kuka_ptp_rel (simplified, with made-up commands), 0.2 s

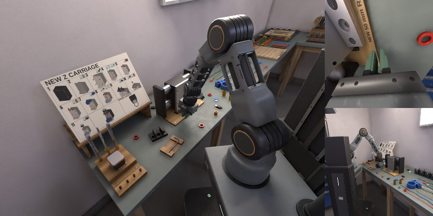R joints 71 30 123 14 17 -126, 208 -382 49, 13 -16 -98, -66 72 -20, 10. Torso joints 479. Base. Camera 337 301 637, 0 -80 -61, -100 6 -8

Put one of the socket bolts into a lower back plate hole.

PTP_REL {A1 -6.40, A2 -2.81, A3 3.87, A4 -4.89, A5 -0.39, A6 9.66}
GRIP(11.7)
